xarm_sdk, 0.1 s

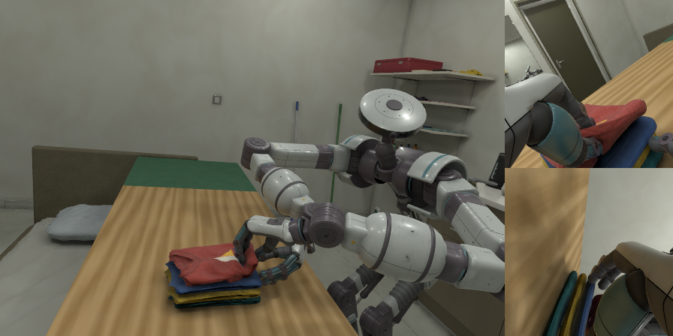R 791 171 60, 89 -21 -41, 26 96 8, 100, tips 22 -2 153, 30 118 154, 5 118 154. L 848 173 109, 22 -38 -90, -66 62 -42, 0, tips 26 -45 154, 32 -67 156, 6 -60 155. Base. Camera 1288 917 551, -49 -84 -22, -87 47 11
right.set_servo_cartesian([791.1, 170.9, 59.8, 168.5, 65.5, 154.2])
right.set_gripper_position(714)
right.move_thumb(21.8, -2.2, 152.8)
right.move_index(29.8, 118.0, 154.5)
right.move_middle(5.5, 118.3, 154.3)
left.set_servo_cartesian([847.6, 172.7, 109.4, -154.9, -6.8, -136.2])
left.set_gripper_position(0)
left.move_thumb(26.5, -45.1, 154.0)
left.move_index(31.9, -67.3, 156.3)
left.move_middle(5.8, -60.2, 154.5)
base.move(0.0, 0.0, 0.0)

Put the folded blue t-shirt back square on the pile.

right.set_servo_cartesian([791.2, 170.8, 59.7, 168.5, 65.5, 154.2])
right.move_thumb(21.7, -2.2, 152.8)
right.move_index(29.8, 117.7, 154.5)
right.move_middle(5.5, 118.6, 154.3)
left.set_servo_cartesian([845.9, 175.3, 108.5, -155.2, -6.7, -135.9])
left.move_thumb(26.1, -82.6, 137.2)
left.move_index(27.8, -39.1, 143.2)
left.move_middle(7.1, -49.2, 148.7)
base.move(0.1, 0.0, 0.0)
